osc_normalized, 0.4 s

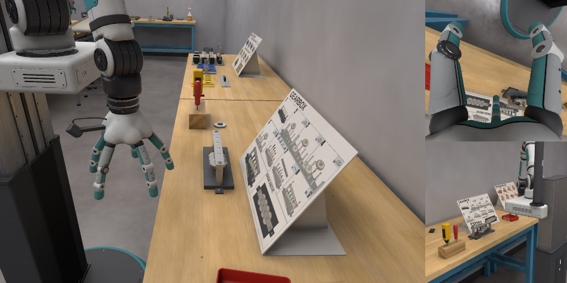R 314 -238 1015, 0 0 -100, 48 87 0, 158, tips 0 -90 147, 86 -28 147, 53 73 147, -53 73 147, -85 -28 147. Base. Camera 481 -791 1372, 2 90 -44, 100 -1 3

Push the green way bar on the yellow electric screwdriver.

[0.233, 0.540, -0.032, -0.004, -0.002, -0.523, -1.00, 0.000, 0.000, 0.000, 0.000, 0.000, 0.000, 0.000, 0.000, 0.000, 0.000, 0.000, 0.000, 0.000, 0.000, 0.000, 0.000, 0.000, 0.000]
